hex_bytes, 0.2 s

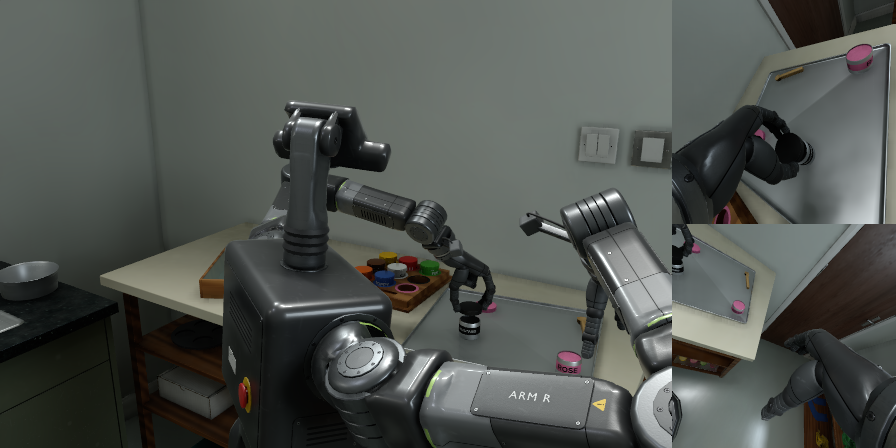R 382 415 783, 0 100 0, 75 0 66, 96, tips 15 -12 123, 21 106 124, 4 106 125, -13 107 122, -28 104 102. L 286 566 1223, 0 100 0, -96 0 -28, 46, tips 15 -16 124, 24 -77 125, 7 -77 125, -10 -42 56, -22 -42 51. Base. Camera 646, 0 29 96, 100 1 0

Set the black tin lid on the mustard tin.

8008008008008008000008008008008008008008008008008008008008008008008017FA80D800800800ADC800800800800800800800800800800800800800800800800800800
